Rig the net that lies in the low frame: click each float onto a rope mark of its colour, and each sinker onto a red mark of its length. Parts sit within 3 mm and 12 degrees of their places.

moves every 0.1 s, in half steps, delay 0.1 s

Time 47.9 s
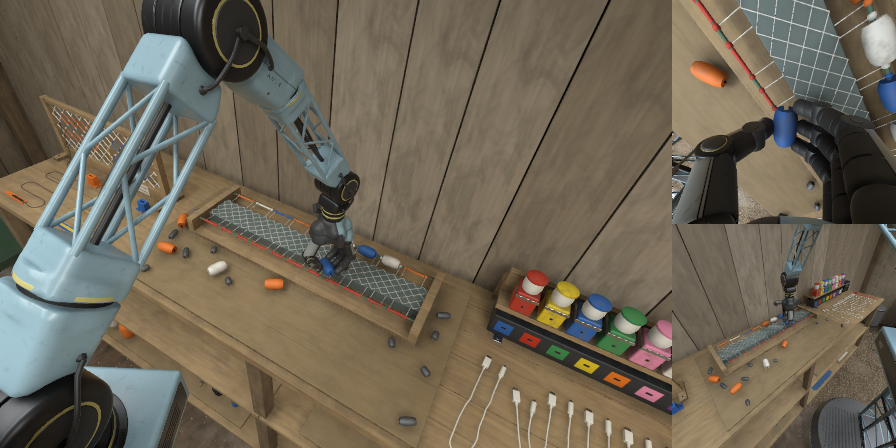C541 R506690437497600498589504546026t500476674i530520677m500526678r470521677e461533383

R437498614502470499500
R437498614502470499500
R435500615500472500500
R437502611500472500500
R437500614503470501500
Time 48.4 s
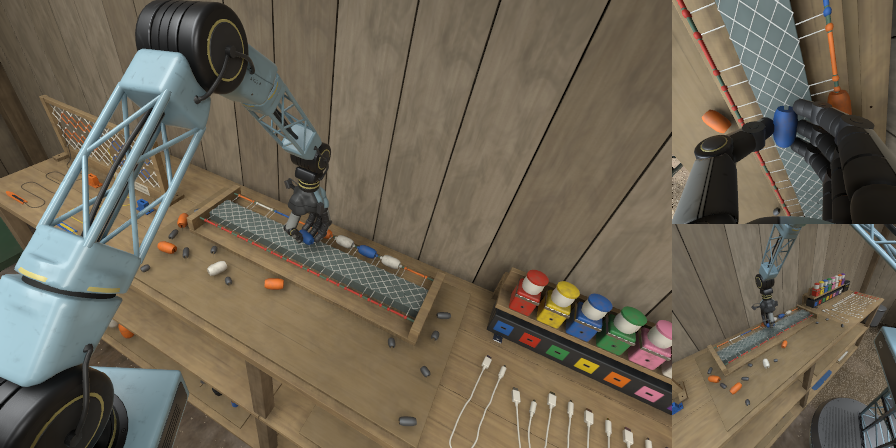C541 R489690467497600497573504568026t500476674i530520677m500526678r470521677e452543395

R437500614503470501500
R440502608502472499500
R444504598502474499500
R458506573502480499500
R475506546503488501500
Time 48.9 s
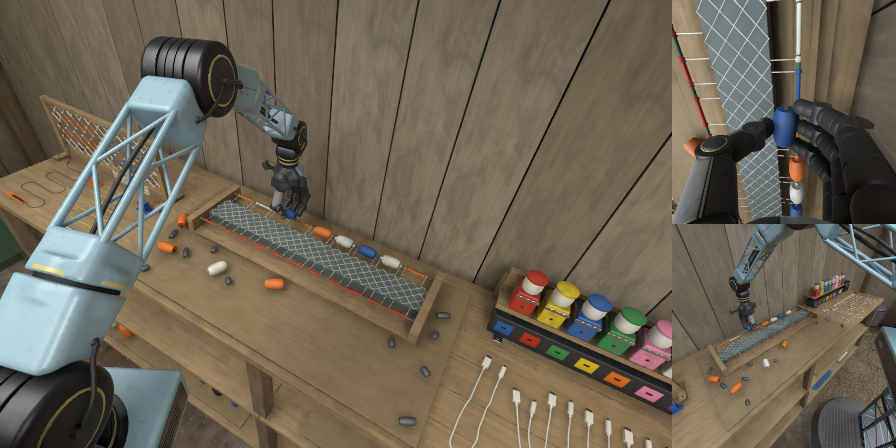C541 R475691493498600497555504583026t500476674i530520677m500526678r470521677e447556404

R491506521503494501500
R499506507
R500504500500500500500
hold
hold
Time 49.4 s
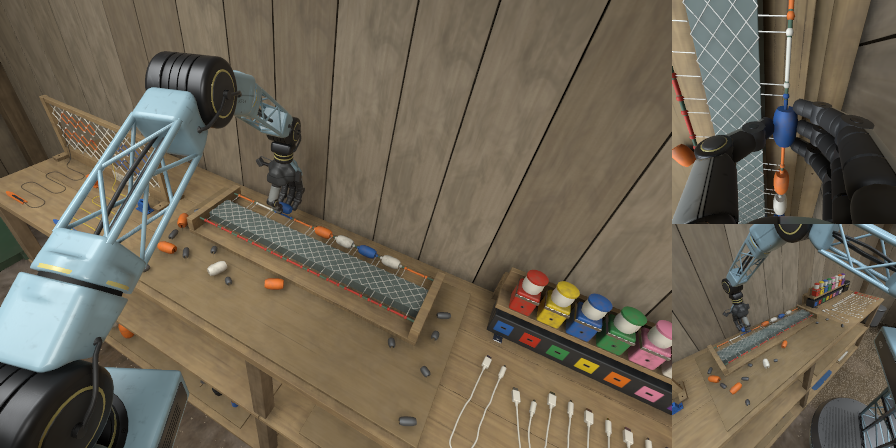C541 R471692499498600497550504587026t500476674i530520677m500526678r470521677e446561407

hold
hold
R502500499t500531485r500482493
R504500498
hold
hold
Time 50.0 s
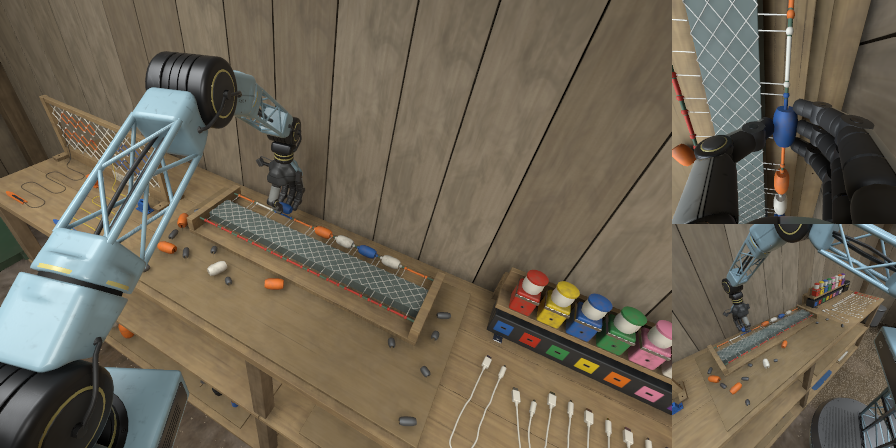C541 R472692499498600497550503586026t500476674i530520677m500526678r470521677e446561407

R500500500
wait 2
R496502502500498500500
R492504502
R492504502500498500500
R496502502
R498506501
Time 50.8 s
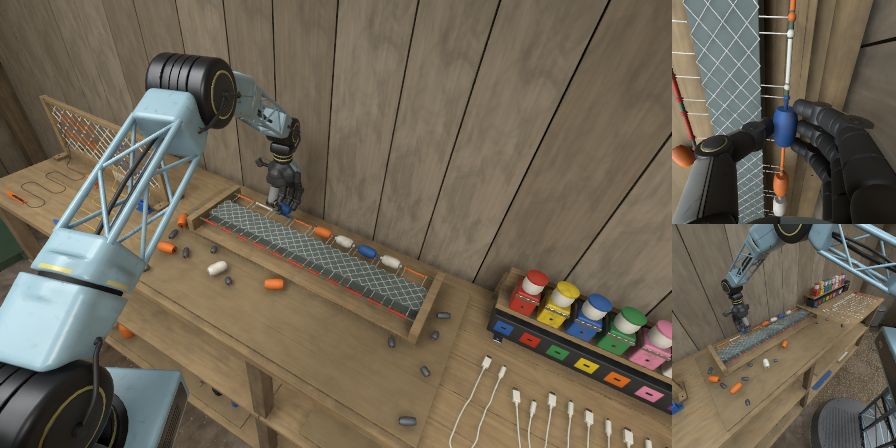C541 R471693499498600497549504587026t500476674i530520677m500526678r470521677e445562407

R498512501
R500522500t500531486i500483493
R500530500
R500536500
R500534500
